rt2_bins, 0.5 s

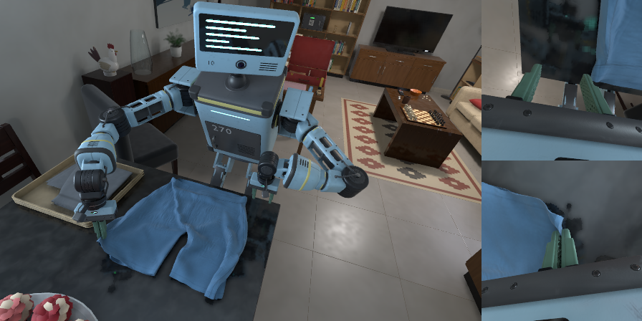R 670 -255 851, 22 13 -97, 51 -86 0, 2. L 275 210 856, -14 0 -99, 2 -100 0, 60. Base. Camera 1036 297 1610, -77 -20 -60, -32 94 10

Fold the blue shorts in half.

0 128 126 143 128 128 128 255 128 128 128 128 128 128 115 128 128 128
